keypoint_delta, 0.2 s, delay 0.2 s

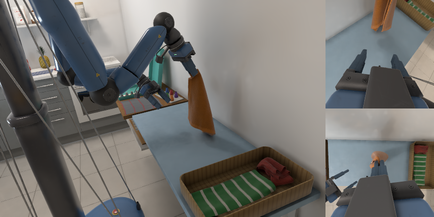R 99 225 852, 44 88 16, 51 -10 -86, 4. L -42 398 980, 61 67 -42, -57 -1 -82, 74. Base. Camera 540, -4 40 92, 99 11 0

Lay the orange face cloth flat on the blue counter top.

R501500500502500497498501505 L567533532472467475472467399 B500500500
